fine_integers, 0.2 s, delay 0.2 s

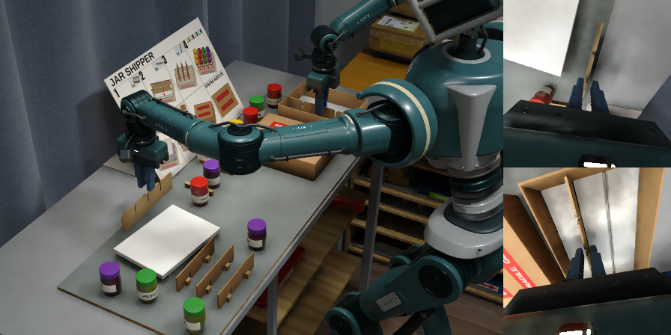R 467 -59 64, 0 -1 -100, 26 -96 1, 13. L 495 527 88, 0 0 -100, 96 29 0, 15. Base. Camera -685 1323 1120, 59 -57 -58, -70 -72 0
46714,-5897,6366,31059,4180,-84,1321,49512,52689,8777,18670,25207,-9,1472,0,0,0

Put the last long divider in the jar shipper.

46149,-7091,11747,31066,4183,5,2325,49489,52578,5796,18670,25192,-2,0,-4,2,0
